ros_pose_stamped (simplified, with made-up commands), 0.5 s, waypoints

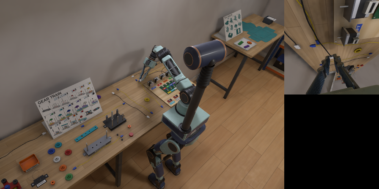R 582 -88 84, -11 62 -78, -98 -19 -1, 16. Base. Camera -468 1003 1384, 48 -52 -71, -66 -75 9
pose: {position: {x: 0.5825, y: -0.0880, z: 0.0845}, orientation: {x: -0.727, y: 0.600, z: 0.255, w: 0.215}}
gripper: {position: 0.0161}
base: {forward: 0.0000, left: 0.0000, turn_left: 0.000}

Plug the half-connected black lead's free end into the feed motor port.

pose: {position: {x: 0.5419, y: -0.1552, z: 0.1232}, orientation: {x: -0.900, y: 0.405, z: 0.144, w: 0.073}}
gripper: {position: 0.0000}
base: {forward: 0.0000, left: -0.0001, turn_left: 0.000}
